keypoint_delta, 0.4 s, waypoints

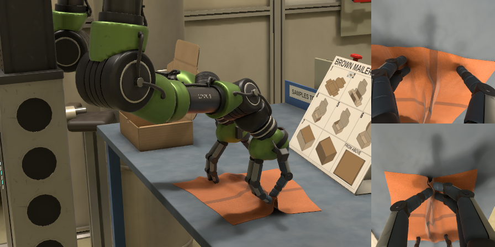R 165 494 1277, 0 100 0, -93 0 -36, 0, tips 0 -9 143, 12 8 144, -12 8 144. L 104 520 1506, -1 100 0, 94 1 33, 96, tips 0 56 145, 12 -59 146, -12 -54 147. Base. Camera 536, -1 25 97, 100 4 0

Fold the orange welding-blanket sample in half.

Rt500514494i500489495m500489496 L492502497510500504490501498t500505500i500500500m500489499 B500500500
